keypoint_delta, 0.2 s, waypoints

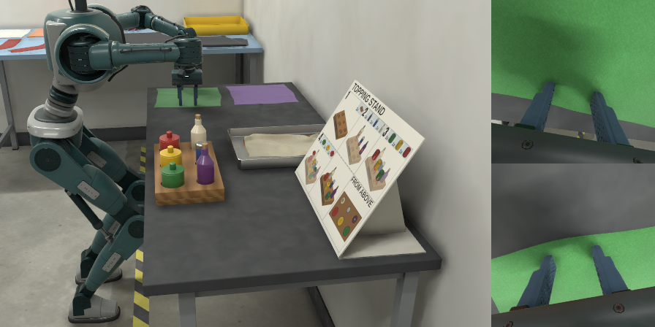R -214 635 1961, 0 100 1, -100 0 -10, 45. L -231 635 2166, 0 100 1, -99 0 -11, 45. Base. Camera 1448, 0 41 91, 100 -1 0

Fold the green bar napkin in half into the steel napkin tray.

R501503501490500497506500499 L500503500508500501492500499 B500500500
